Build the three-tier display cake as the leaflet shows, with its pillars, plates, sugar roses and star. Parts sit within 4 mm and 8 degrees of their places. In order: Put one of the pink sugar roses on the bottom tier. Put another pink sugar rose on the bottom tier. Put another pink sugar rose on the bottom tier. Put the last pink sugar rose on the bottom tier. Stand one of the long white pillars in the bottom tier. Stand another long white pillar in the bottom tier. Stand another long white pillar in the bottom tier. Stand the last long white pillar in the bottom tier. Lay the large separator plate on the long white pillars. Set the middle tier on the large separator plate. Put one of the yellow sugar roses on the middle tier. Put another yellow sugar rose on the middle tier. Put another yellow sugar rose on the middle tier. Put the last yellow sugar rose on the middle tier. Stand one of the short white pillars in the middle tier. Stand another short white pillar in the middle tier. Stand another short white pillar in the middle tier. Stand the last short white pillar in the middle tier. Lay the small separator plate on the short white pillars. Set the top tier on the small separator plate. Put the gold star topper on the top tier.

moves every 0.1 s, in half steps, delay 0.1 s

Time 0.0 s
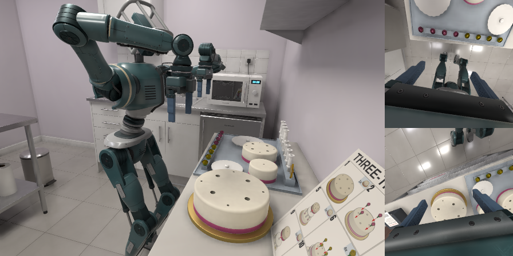C517 R493545418500600500540501592110e419481409 L517544519499600500461500408110e535506590

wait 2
R497498497500502500500
R494496492500506500500
R487494488498510499500
R482494484499512498500
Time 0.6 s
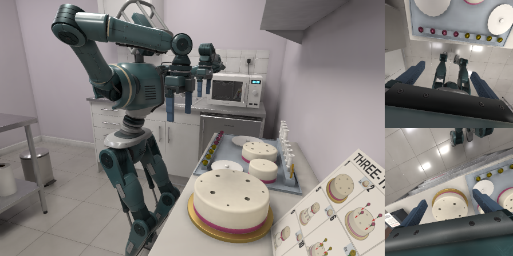C517 R492545417500600499543501590110e418481408 L517544519499600500461500408110e535506590

R479492481499514498500e473500500
R474490476499518498500e470498504
R471488472499522498500e464502502
R464488473501526498500e460508501
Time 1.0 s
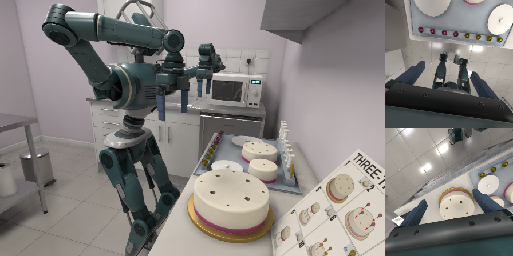C517 R487543413502600498553501585110e412482408 L517544519499600500461500408110e535506590

R460490472501528498500e456510500
R458492473501528498500e452512500
R456494472503530497500e450516500
R453496476506532495500
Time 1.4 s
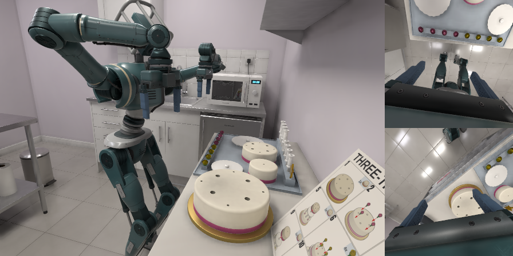C517 R479541407504600498569499572110e403484408 L517544519499600500461500408110e535506590

R452500478507534496500
R453504482507534498500
R456508487509534498500
R459512492511534497500
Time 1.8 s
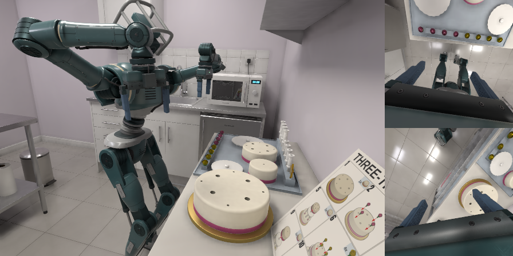C517 R469541402507600502585493552110e391490408 L517544519499600500461500408110e535506590

R463516497511532497500e457546496
R468520503513530498500e462552493
R473524507515528498500e469556491
R480524513515526500500e479558487
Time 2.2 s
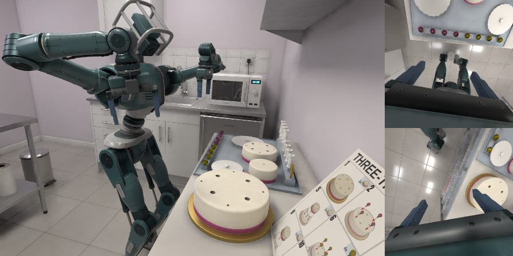C517 R462544401511599508594487532110e382500407 L517544519499600500461500408110e535506590

R487524517514524502500e488556486
R493524523514520502500e494556486
R499522525514518502500e503554484
R504520528512514503500e510552482
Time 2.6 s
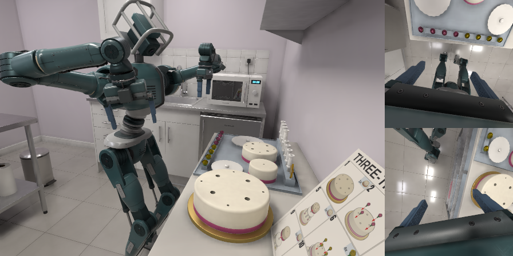C517 R458550405514597518598484512110e379512404 L517544519499600500461500408110e535506590

R508518529509512505500e514550481
R511516533509510505500e522544482
R516510532507510506500e525538480
R516508532502508507500e531530480
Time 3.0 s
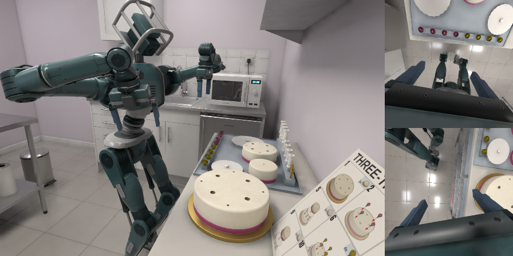C517 R460553412513596524599487501110e381522401 L517544519499600500461500408110e535506590

R516506532500506506500e535524481
R514502529498504506500
R513500527496504507500
R513498525494504507500
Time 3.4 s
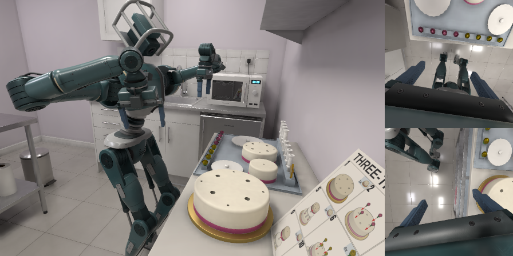C517 R463554418509597523600491497110e388528397 L517544519499600500461500408110e535506590

R512496522492504506500e539504489
R511494520489504507500e534492489 Le500496500
R509494517489506507500e531486493 Le498498499
R509492513488506505500e531484495
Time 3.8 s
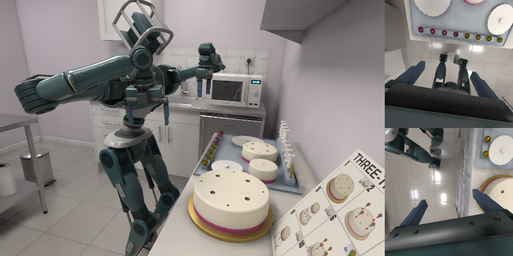C517 R466554422505598517600496494110e396528394 L517544519499600500461500408110e535506590

R507488512486506504500e531484495
R503490509486504504500e526480497
R502494507488504505500
R503492505491504503500
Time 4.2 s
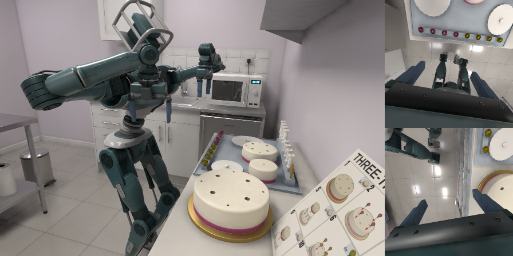C517 R467552425502600508600499490110e402525393 L517544519499600500461500408110e535506590

R503494503491504502500
R501494502491504502500e509488498
R499494502
R500496500496502501500
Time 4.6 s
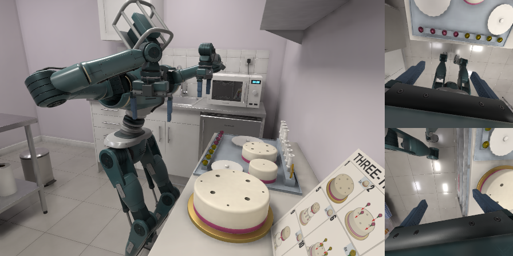C517 R467551425500600502599500488110e405523392 L517544519499600500461500408110e535506590

R500498500
hold
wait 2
B501499499
B503495498
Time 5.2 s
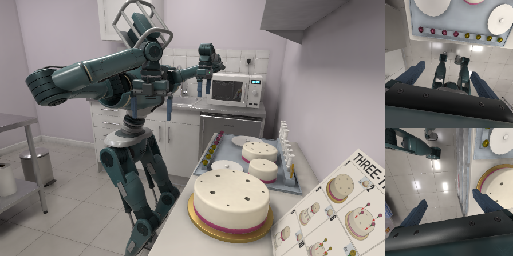C517 R467550425500600500599500487110e406522392 L517544519499600500461500408110e535506590

B505490495
B508485493
B510481490
B513476488
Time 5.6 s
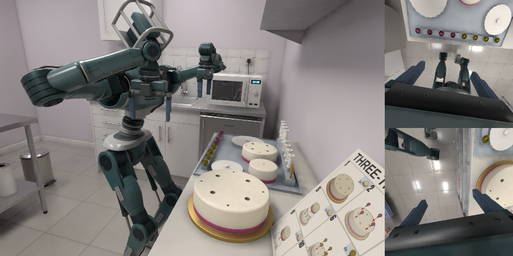C517 R466550421500600500599500486110e405522388 L517544514499600500460500408110e536506585

B515472486
B516469484
B517467483
B519464482
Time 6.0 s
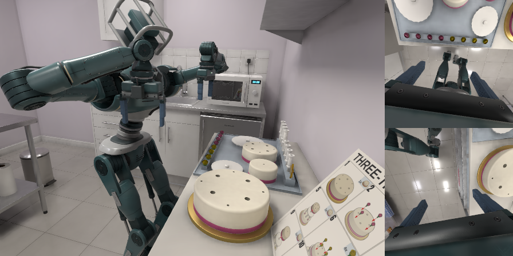C517 R463550406500600500598500482110e400522377 L517544497499600500456500410110e539506567

B520462481
B520461481
B520462481
B520463481
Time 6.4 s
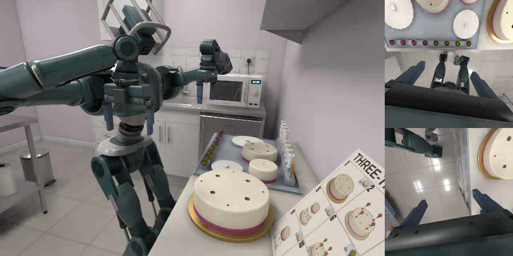C517 R458550387500600500597500476110e393522361 L517544475499600500451500413110e542506543

B519464481
B518465482
B517466483
R500500500 B516470485
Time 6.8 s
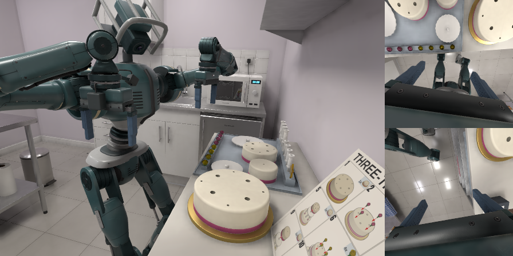C517 R451550368500600500596500471110e385522345 L515544452499600500447500415110e544506520

B514474487
B512478489
B509482491
B507487493
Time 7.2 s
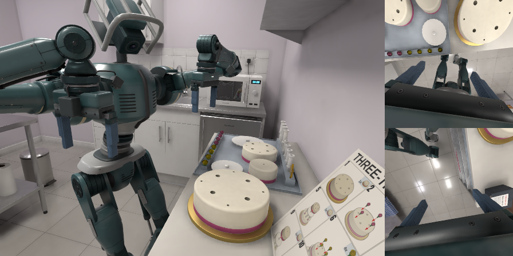C517 R446550354500600500594500467110e379522334 L513544436499600500443500418110e545506502

B504492496
hold
hold
hold
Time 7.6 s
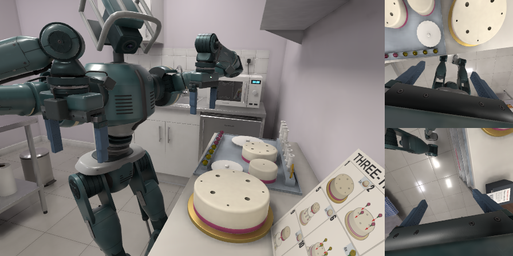C517 R444550350500600500594500466110e377522331 L512544430499600500442500418110e545506496

hold
hold
hold
hold
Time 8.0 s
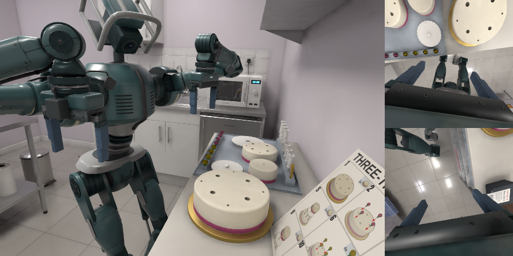C517 R444550350500600500594500466110e377522331 L512544431499600500442500418110e545506496

L514514523500498500494
L530530546500494500485
L543544567500490500500
L548550577500490500490
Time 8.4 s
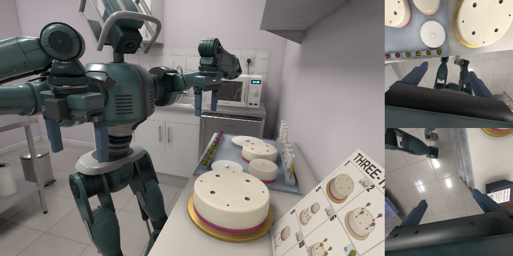C517 R444550350500600500594500466110e377522331 L516548437499600500445500417095e546508502

L546552583500490500500
L546552585500488500491
L541554587500488500500
L536554588501490498491
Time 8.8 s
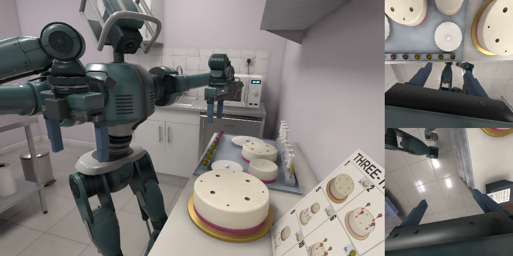C517 R444550350500600500594500466110e377522331 L526559455499600500452499412078e543519524

L530554588502490499500
L527554592502488501491
L522554594500488500500
L520554594501488498491
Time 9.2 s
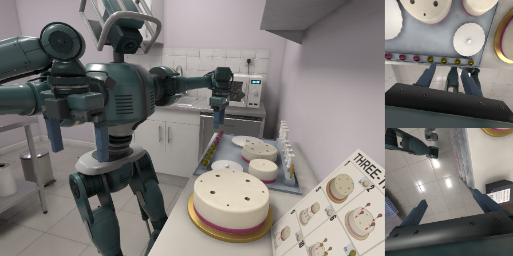C517 R444550350500600500594500466110e377522331 L533571474499600500459500409060e531527546

L514552594501490498500
L509552595500490500491e400514568
Re502502499 L505552595500488500500e399514558
L504554591500488500500
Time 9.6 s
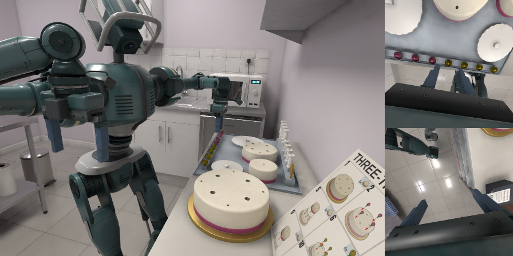C517 R444550350500600500594500466110e377522331 L535582494500600500466500406043e511530563

L503554566
L501550538502496501500
L500530513
L501510502501500498497
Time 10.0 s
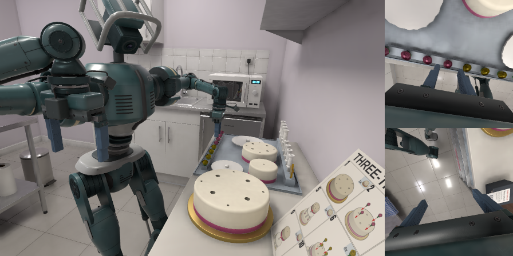C517 R444550350500600500594500466110e377522331 L536593506499600500471500404043e496531570

L500500500501500498500
hold
L500500500
hold
hold
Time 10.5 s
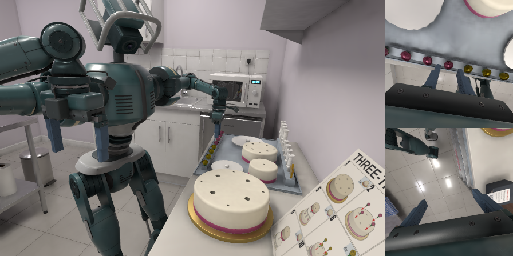C517 R444550350500600500594500466110e377522331 L536593507500600500471500404040e496531570

L498524501
L496548501
L498556501
L499546502e511502497
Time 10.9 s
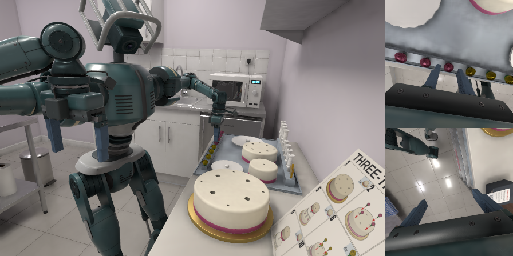C517 R444550350500600500594500466110e377522331 L535600507500600500471500404040e496530569

L500526500e506504500
Le502502501
L498500499
L498500499500500500478
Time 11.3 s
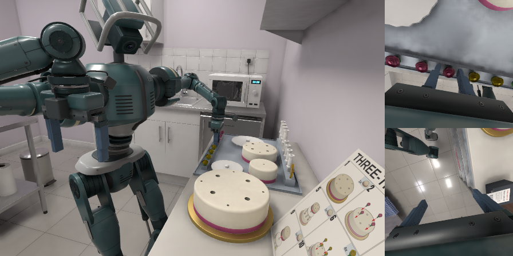C517 R444550350500600500594500466110e377522331 L535604507500600500471500404040e498530569

L500500500
hold
hold
hold
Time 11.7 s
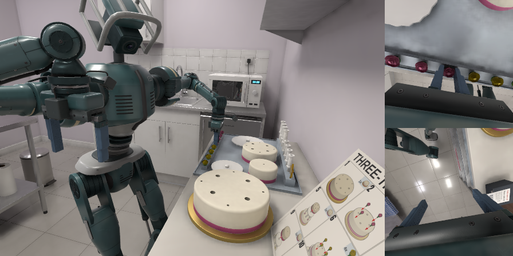C517 R444550350500600500594500466110e377522331 L535605507500600500471500404024e497530569

hold
L500500500500500500493
L500500500500500500504
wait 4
L500474500
L499448496
L498440470
L501448442
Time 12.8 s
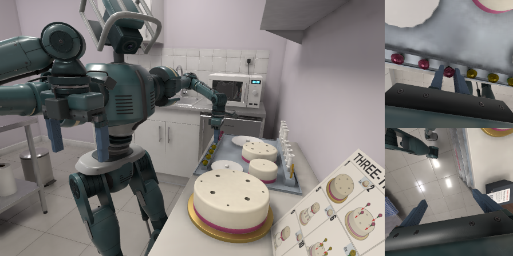C517 R444550350500600500594500466110e377522331 L535599506500600500471500404024e496530569

L501462413
L502478396
L500486389
L500488387498498499500
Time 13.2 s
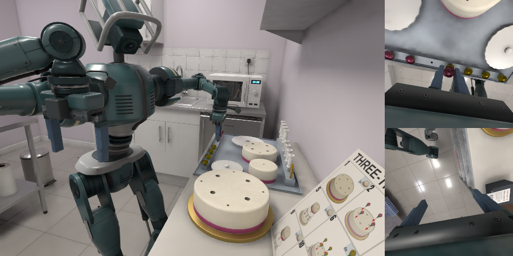C517 R444550350500600500594500466110e377522331 L535591490500600501471501404024e513531561

Re502500501 L498488387e599490404
L500488389
L500486389500500500500
L496488388
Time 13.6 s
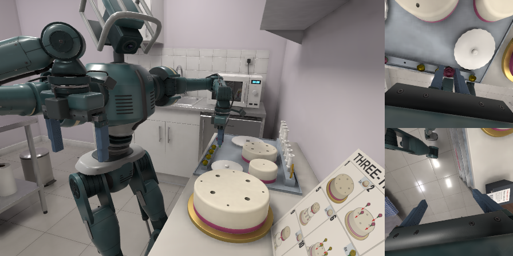C517 R444550350500600500594500466110e377522331 L535588466501600500472500404024e534529541

L495488390
L495486390498498499500
L495486390e529488388
L495488390e520486391
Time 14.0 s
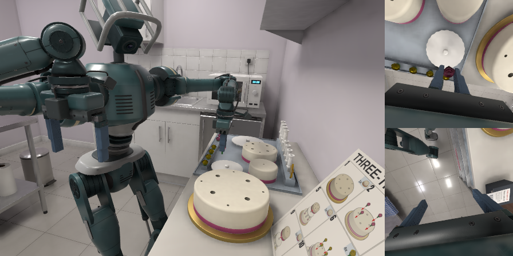C517 R444550350500600500594500466110e377522331 L534586443500600501473501404024e546528516

L493488389e510488388
L491488389
L491486389
L493486391
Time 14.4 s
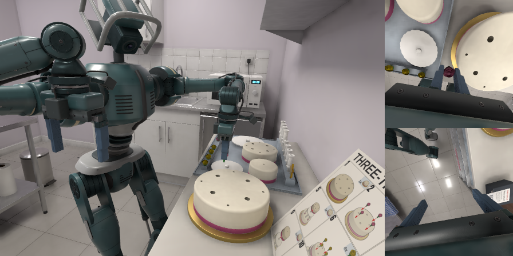C517 R444550350500600500594500466110e377522331 L532583419500600501473501404024e549525492

L493486389498498499500
L491488391
L489488390e461492399
L489488390e451490398
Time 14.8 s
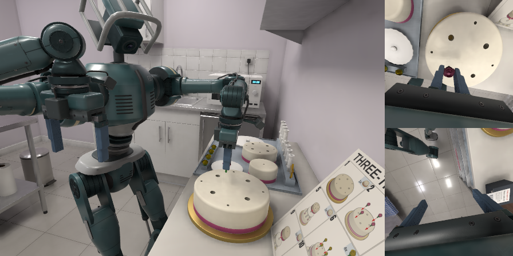C517 R444550350500600500594500466110e377522331 L530581396500600501474501403024e544525469

L491486389e440492399
L492492395498500499500
L494508421
L498526451
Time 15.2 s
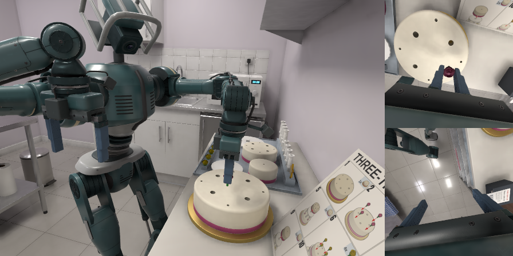C517 R444550350500600500594500466110e377523331 L528578372500600501474501403024e531524447

L502522478
hold
hold
hold
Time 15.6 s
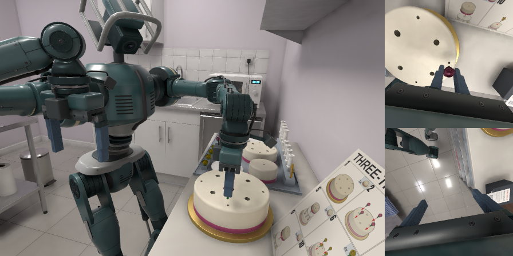C517 R444550350500600500594500466110e377523331 L527582366500600500474500403024e526526441

hold
L502508499
L502518499
L502522499
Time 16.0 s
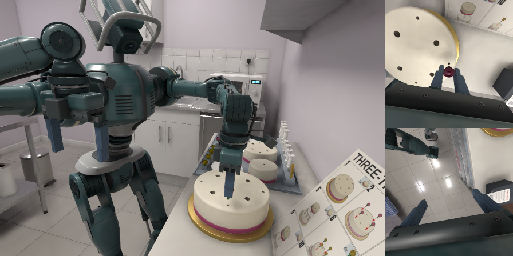C517 R444550350500600500594500466110e377523331 L527583366500600500474500403024e526526441

L502518499
L502516499
L500516500
L500522500
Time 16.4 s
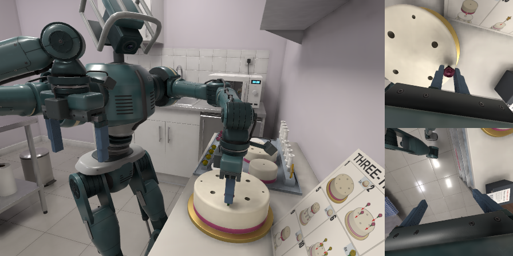C517 R444550350500600500594500466110e377523331 L528587366500600500474500403024e526529441

L500526500
L500518500
L500506500
hold
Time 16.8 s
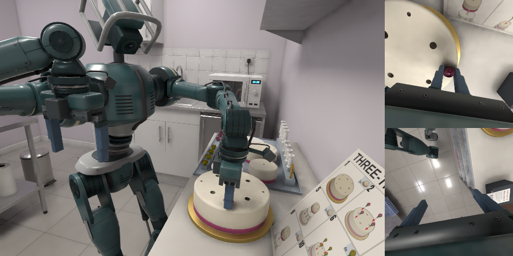C517 R444550350500600500594500466110e377523331 L528591366500600500474500403024e526531441

hold
L500502500500500500517
hold
hold
hold
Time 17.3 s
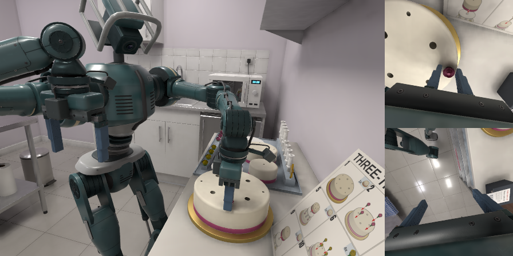C517 R444550350500600500594500466110e377523331 L528591366500600500474500403038e526531441

L500482500
L500454500
L503440518e516460517
L509446548
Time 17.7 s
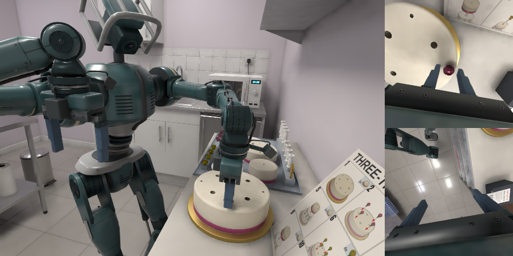C517 R444550350500600500594500466110e377523331 L528587366500600500474500403041e526529441

L517466582
L520490600
L522504609
L521510613
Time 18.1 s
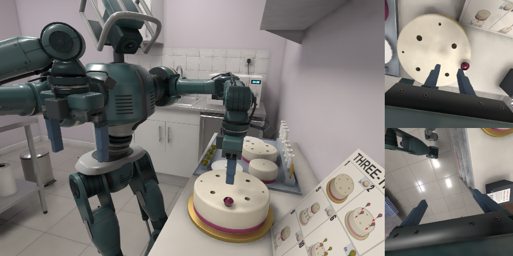C517 R444550350500600500594500466110e377523331 L531579380500600499474500403041e537524455

L521510613502502501500e541500606
L518510614e533502608
L516510613e524504609
L516512615e516506615
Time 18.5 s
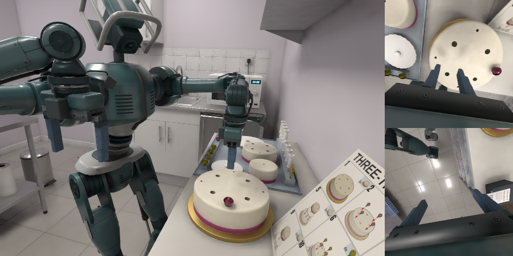C517 R444550350500600500594500466110e377522331 L535581404501600499473500404041e547524478

L514512613e506502612
L512510614
L512510614
L512512614502502501500
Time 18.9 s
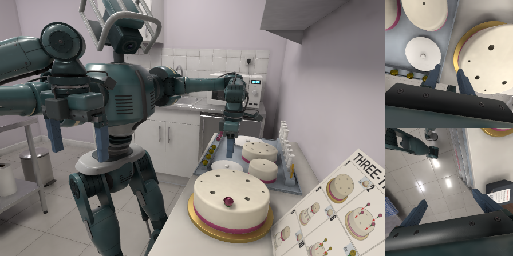C517 R444550350500600500594500466110e377523331 L538583428500600500473500404041e549525502

L510510614
L506510612
L504510614
L504510614
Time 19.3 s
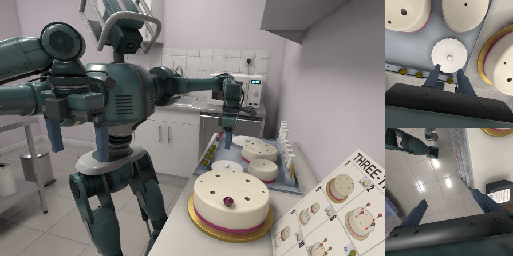C517 R444550350500600500594500466110e377523331 L540585452500600500472500404041e542528527

L504510614
L502510613
L500508613500502500500
L498508612
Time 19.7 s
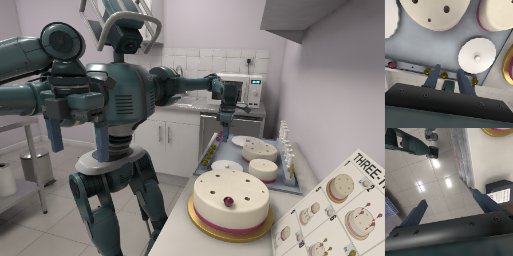C517 R444550350500600500594500466110e377523331 L541586476500600500472500404041e527530550

L497510614
Re500498500 L496510612e392510560
L494510611e390514549
L494510611
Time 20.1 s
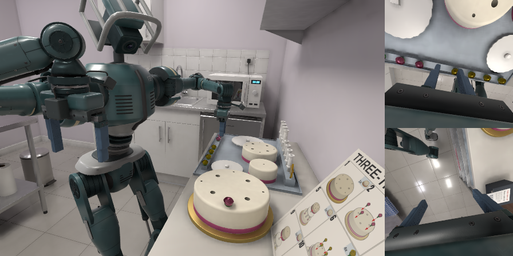C517 R444550350500600500594500466110e377522331 L540588500500600500471500404041e504531566

L496518597
L498530564502502501500
L499532533
L500518513
